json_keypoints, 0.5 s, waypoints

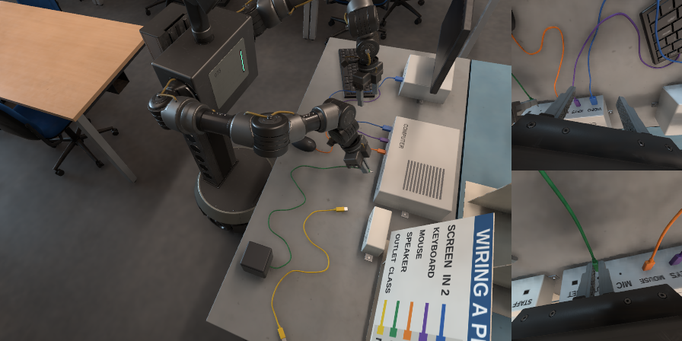R 686 -13 903, 49 8 -87, -16 99 0, 8. L 584 228 992, 24 -7 -97, 30 95 0, 75. Base. Camera 735 -666 1868, -34 40 -85, 85 52 -10
{"right": {"points": [626.9, -22.6, 1006.8, 688.5, -26.9, 902.9, 684.0, 0.9, 902.9]}, "left": {"points": [555.1, 236.8, 1108.3, 598.4, 273.3, 992.3, 570.3, 182.8, 992.1]}, "base": [0.0, 0.0, 0.000]}

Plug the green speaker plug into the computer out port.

{"right": {"points": [638.7, -21.0, 1007.8, 699.6, -21.0, 903.9, 696.3, -1.3, 903.9]}, "left": {"points": [555.4, 237.4, 1107.7, 598.6, 273.8, 991.7, 570.5, 183.3, 991.5]}, "base": [0.2, 0.0, 0.000]}
